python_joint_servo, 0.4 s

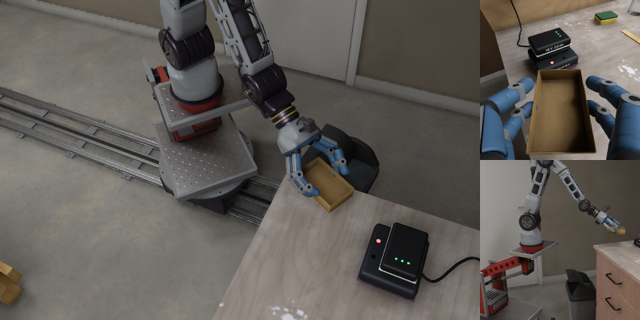R joints -14 14 133 -4 -22 92, 844 153 1069, 79 23 -57, 28 -96 0, 67, tips 18 -41 147, 18 42 147, -18 41 146, -18 -41 146. Torso joints 424. Base. Camera 1299 -136 1837, -60 14 -79, 34 93 -9
arm.servo_j([-0.253, 0.249, 2.315, -0.061, -0.391, 1.611])
arm.gripper.move(0.067)
arm.move_thumb(0.018, -0.041, 0.147)
arm.move_index(0.018, 0.042, 0.147)
arm.move_middle(-0.018, 0.041, 0.146)
arm.move_ring(-0.018, -0.041, 0.146)
torso.move(0.424)
base.move(0.000, 0.000, 0.000)

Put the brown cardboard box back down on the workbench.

arm.servo_j([-0.146, 0.380, 2.216, -0.062, -0.421, 1.603])
arm.move_middle(-0.018, 0.021, 0.143)
arm.move_ring(-0.018, -0.021, 0.143)
